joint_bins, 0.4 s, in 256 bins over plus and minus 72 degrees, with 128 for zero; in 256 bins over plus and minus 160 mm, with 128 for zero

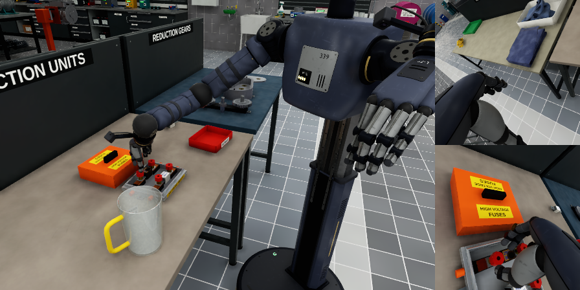R joints 45 27 -47 72 16 -114 121, 568 -329 88, 0 0 -100, -17 -99 0, 34, tips 15 22 124, 24 71 126, 7 71 125, -10 40 66, -21 39 59. L joints 49 75 -11 122 78 -100 34, 439 371 446, 0 0 -100, -100 0 0, 96, tips 15 12 123, 21 -106 124, 4 -106 125, -13 -107 122, -28 -104 102. Torso joints 896. Base. Camera 864 549 659, -51 -71 -48, -82 58 2

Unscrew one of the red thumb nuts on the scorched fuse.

126 126 127 123 126 134 129 58 128 133 128 128 123 128 128 124 128 128 128 128 128 128 128 128 128 128 128 128 128 128 255 128 128 128 128 128 128 128 128 128 128 128 128 128 128 128 128 128 128 128
